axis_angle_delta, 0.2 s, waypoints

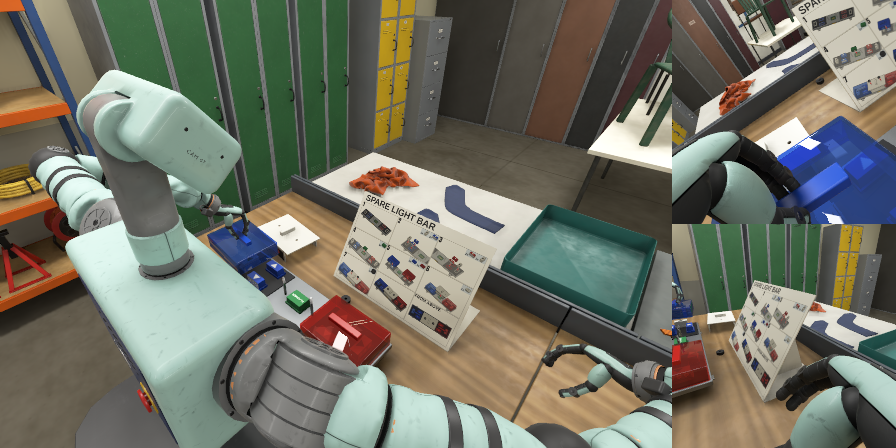R 440 -451 215, -45 54 -71, 76 64 0, 49, tips 12 8 105, 18 70 106, 3 70 105. L 321 398 171, -1 -27 -96, -100 1 0, 13, tips 12 -24 105, 18 -49 105, 4 -51 105. Base. Camera -92 -409 806, 59 57 -57, 69 -72 -1

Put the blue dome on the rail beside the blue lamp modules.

right position: 0.0 0.0 0.0; gripper: 4.9; thumb: 0.0 0.0 0.0; index: 0.0 0.0 0.0; middle: 0.0 0.0 0.0
left position: 0.4 -4.6 -0.5; rotation: 0.00 0.05 1.00 0.9; gripper: 0.0; thumb: 0.2 -1.7 -0.5; index: -0.1 1.1 -0.4; middle: 0.0 0.5 -0.2
base: 0.0 0.0 0.0
